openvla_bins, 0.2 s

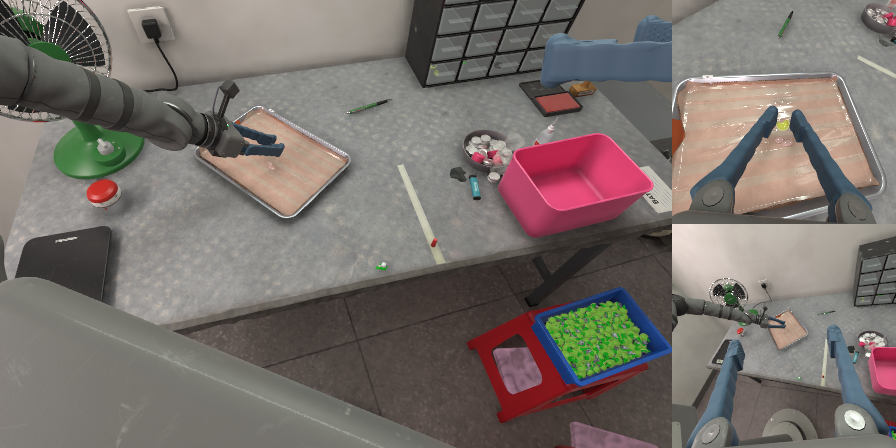R 217 -138 290, -55 -36 76, 83 -34 44, 124. L -146 -183 855, 61 -1 79, 59 67 -45, 19. Camera 664, 0 -55 -83

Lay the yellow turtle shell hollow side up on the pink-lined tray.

128 128 128 128 128 128 255 126 133 137 128 128 129 37
